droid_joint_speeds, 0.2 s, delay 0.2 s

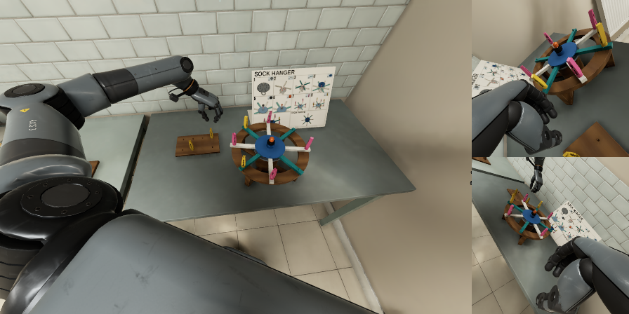R joints 56 129 -56 116 149 -60 -56, 421 -419 1152, 1 0 -100, 62 79 0, 38, tips 17 20 124, 26 74 124, 6 74 124, -13 40 67. L joints 53 77 -56 89 118 -60 -57, 593 316 973, 1 0 -100, -35 94 0, 20, tips 17 -28 124, 25 -65 124, 6 -66 125, -13 -40 66. Torso joints 700. Base. Camera 118 25 1445, 55 20 -81, 35 -94 0

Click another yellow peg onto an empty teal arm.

[0.00, 0.02, 0.00, 0.02, 0.01, 0.00, -0.01, 0.60, 0.000, 0.000, 0.000, 0.000, 0.000, 0.000, 0.000, 0.000, 0.000, 0.000, 0.000, 0.000, -0.12, -0.25, 0.00, -0.35, -0.07, 0.09, -0.18, 0.79, 0.000, 0.000, 0.000, 0.000, 0.000, 0.000, 0.000, 0.000, 0.000, 0.000, 0.000, 0.000, 0.000, 0.000, 0.000, 0.00]
